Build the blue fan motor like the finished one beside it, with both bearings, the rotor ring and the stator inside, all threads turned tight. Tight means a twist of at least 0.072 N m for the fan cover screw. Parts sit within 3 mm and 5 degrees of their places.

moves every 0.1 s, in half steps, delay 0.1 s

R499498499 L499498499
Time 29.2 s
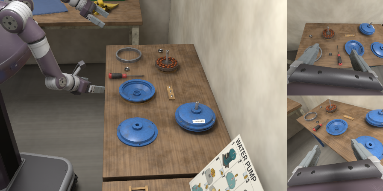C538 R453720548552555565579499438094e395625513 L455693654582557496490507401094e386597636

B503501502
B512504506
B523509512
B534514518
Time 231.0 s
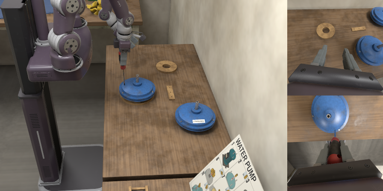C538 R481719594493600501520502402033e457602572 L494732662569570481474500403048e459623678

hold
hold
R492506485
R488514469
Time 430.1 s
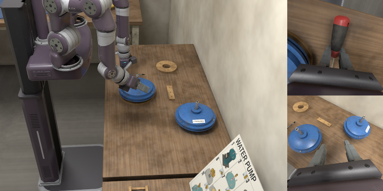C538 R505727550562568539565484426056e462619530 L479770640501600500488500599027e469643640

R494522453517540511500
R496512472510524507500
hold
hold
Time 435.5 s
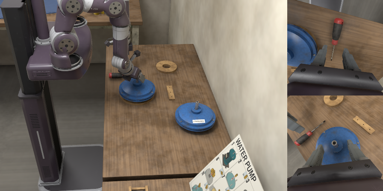C538 R499746600531577556588500452072e474633564 L479750640500600500488500599048e470623640

R506526511
R502512504
hold
R499500499
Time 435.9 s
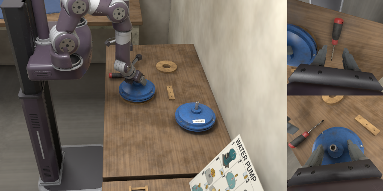C538 R500752603531577556588500452072e476639567 L479750640500600500488500599048e470623640

R499500499500500500460
R497498500500500500460
R497498500500500500460
R500498500500500500490
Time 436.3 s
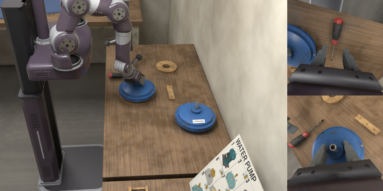C538 R500752602531577556588500452047e476639567 L479750640500600500488500599048e470623640

R500498500500500500490e520496511
R500498500500500500490e520496511
Re513498504
hold
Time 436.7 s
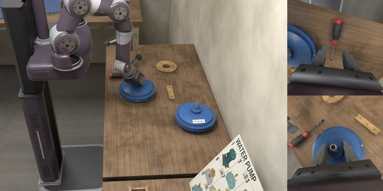C538 R500752602531577556588500452048e477639568 L479750640500600500488500599048e470623640

hold
hold
hold
R497496500501494499500
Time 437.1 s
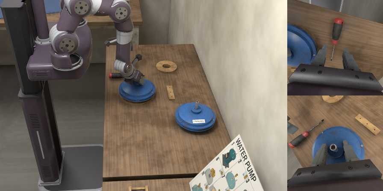C538 R500752602530577556588500452048e478639568 L479750640500600500488500599048e470623640

R496496499501488499500
R494496500500478500500
R494496500500472500500
R494496500500468500500
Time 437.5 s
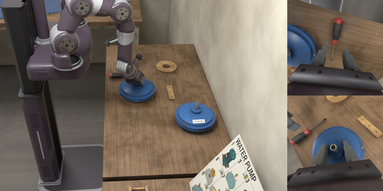C538 R500752603525577559592500461048e479639567 L479750640500600500488500599048e470623640

R493496502501466499500
R492496500501464499500
R493496499500466500500
R494498500500472500500
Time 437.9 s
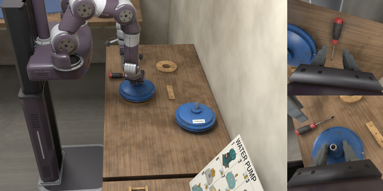C538 R499752603510577563599500485046e483639563 L479750640500600500488500599048e470623640

R496498499500478500500
R496498499501484499500
R499498499501492499500
R497498500
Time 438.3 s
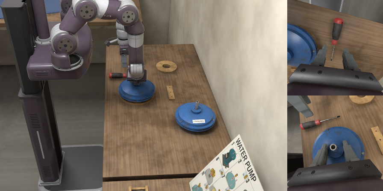C538 R499752603501577564600500498046e487639562 L479750640500600500488500599048e470623640

hold
hold
R497498500499496499524
hold
hold
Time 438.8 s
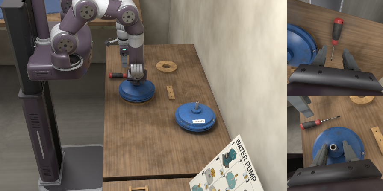C538 R499752603501577564600500499051e487639562 L479750640500600500488500599048e470623640

R499498499
R500490492
R498474479
R496456466
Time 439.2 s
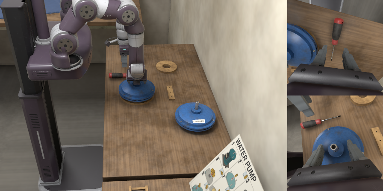C538 R499752602500577564600500500070e487639562 L479750640500600500488500599048e470623640

R497442453
R497430448501498501500
R497422448
R497420453
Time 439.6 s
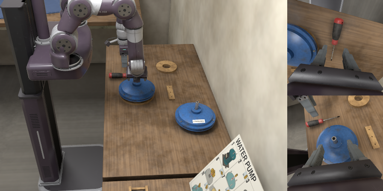C538 R499740593500577564600499500070e484628554 L479750640500600500488500599048e470623640

R496420458
R496430466
R496446475
R498466484
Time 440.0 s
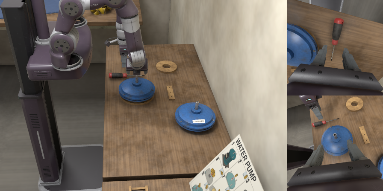C538 R499723584500577564600499501070e477613546 L479750640500600500488500599048e470623640

R498486493
R499496499500500500500
hold
hold
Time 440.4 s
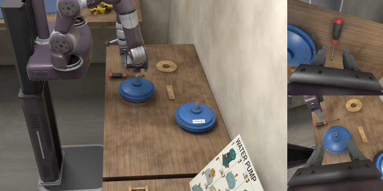C538 R499719582500577564600500501070e475610545 L479750640500600500488500599048e470624640

hold
hold
R499500501
R500500503
hold
